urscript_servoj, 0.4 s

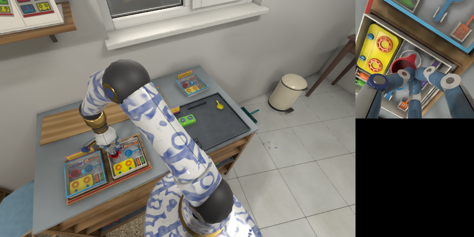R joints -19 43 10 98 -3 48 31, 457 226 75, -16 1 -99, 99 -2 -16, 0, tips 0 -7 147, 6 4 146, -7 5 146. Torso joints 514. Base. Camera 7 118 781, 55 -27 -79, -44 -90 0
servoj([-0.3373, 0.7480, 0.1828, 1.7063, -0.0537, 0.8294, 0.5387])
rq_move(255)
set_thumb([0.000, -0.007, 0.147])
set_index([0.006, 0.004, 0.146])
set_middle([-0.007, 0.005, 0.146])
set_torso([0.514])
set_base([0.000, 0.000, 0.0000])

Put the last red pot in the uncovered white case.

servoj([-0.3370, 0.7953, 0.1851, 1.6809, -0.0707, 0.8234, 0.5044])
set_thumb([0.000, -0.002, 0.143])
set_index([0.003, -0.001, 0.143])
set_middle([-0.004, 0.002, 0.144])
